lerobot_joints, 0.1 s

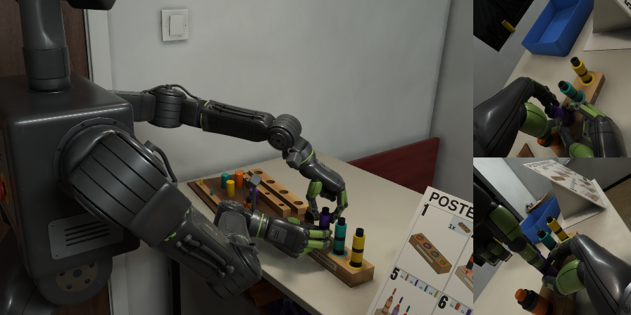R joints 41 -7 -69 58 140 100 0, 590 -38 822, 96 -7 -27, -8 -100 0, 17, tips 15 30 124, 23 62 125, 5 62 125, -10 43 56, -22 41 51. L joints 78 13 -88 71 63 -52 27, 595 -38 865, 0 0 -100, -80 61 0, 17, tips 16 -30 124, 24 -62 125, 6 -62 125, -10 -41 57, -22 -41 52. Torso joints 390. Base. Camera -164 -784 1405, 53 77 -36, 83 -56 2
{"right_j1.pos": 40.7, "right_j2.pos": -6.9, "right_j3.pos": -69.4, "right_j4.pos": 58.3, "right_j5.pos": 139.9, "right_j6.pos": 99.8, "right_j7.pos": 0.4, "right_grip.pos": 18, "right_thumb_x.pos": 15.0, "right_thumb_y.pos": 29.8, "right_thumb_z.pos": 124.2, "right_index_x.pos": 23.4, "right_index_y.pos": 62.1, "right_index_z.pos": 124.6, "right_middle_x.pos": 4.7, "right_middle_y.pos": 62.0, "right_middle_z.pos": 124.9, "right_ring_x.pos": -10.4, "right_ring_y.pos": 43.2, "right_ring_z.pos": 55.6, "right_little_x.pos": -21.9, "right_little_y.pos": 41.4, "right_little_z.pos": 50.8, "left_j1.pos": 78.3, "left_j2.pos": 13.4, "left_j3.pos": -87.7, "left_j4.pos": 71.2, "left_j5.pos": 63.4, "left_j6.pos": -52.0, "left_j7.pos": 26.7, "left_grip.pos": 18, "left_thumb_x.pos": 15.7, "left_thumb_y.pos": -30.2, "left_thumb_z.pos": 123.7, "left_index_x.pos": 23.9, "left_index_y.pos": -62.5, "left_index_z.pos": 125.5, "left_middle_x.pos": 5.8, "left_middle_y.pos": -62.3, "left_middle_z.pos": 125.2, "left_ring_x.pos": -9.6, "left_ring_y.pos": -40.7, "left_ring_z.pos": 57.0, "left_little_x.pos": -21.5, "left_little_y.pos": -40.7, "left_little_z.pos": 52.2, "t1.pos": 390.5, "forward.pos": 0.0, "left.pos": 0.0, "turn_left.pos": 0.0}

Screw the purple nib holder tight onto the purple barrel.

{"right_j1.pos": 40.7, "right_j2.pos": -6.9, "right_j3.pos": -69.4, "right_j4.pos": 58.2, "right_j5.pos": 140.0, "right_j6.pos": 99.7, "right_j7.pos": 0.4, "right_grip.pos": 3, "right_thumb_x.pos": 18.3, "right_thumb_y.pos": 59.1, "right_thumb_z.pos": 112.4, "right_index_x.pos": 21.7, "right_index_y.pos": 49.0, "right_index_z.pos": 120.0, "right_middle_x.pos": 5.2, "right_middle_y.pos": 47.5, "right_middle_z.pos": 118.0, "right_ring_x.pos": -10.6, "right_ring_y.pos": 43.5, "right_ring_z.pos": 55.4, "right_little_x.pos": -21.4, "right_little_y.pos": 41.3, "right_little_z.pos": 50.7, "left_j1.pos": 76.9, "left_j2.pos": 12.8, "left_j3.pos": -83.6, "left_j4.pos": 63.5, "left_j5.pos": 81.5, "left_j6.pos": -50.4, "left_j7.pos": -7.4, "left_grip.pos": 3, "left_thumb_x.pos": 16.9, "left_thumb_y.pos": -44.8, "left_thumb_z.pos": 119.3, "left_index_x.pos": 21.9, "left_index_y.pos": -53.8, "left_index_z.pos": 123.3, "left_middle_x.pos": 5.8, "left_middle_y.pos": -54.3, "left_middle_z.pos": 122.1, "left_ring_x.pos": -10.6, "left_ring_y.pos": -41.6, "left_ring_z.pos": 56.5, "left_little_x.pos": -21.2, "left_little_y.pos": -40.7, "left_little_z.pos": 52.2, "t1.pos": 390.4, "forward.pos": 0.0, "left.pos": 0.0, "turn_left.pos": 0.0}
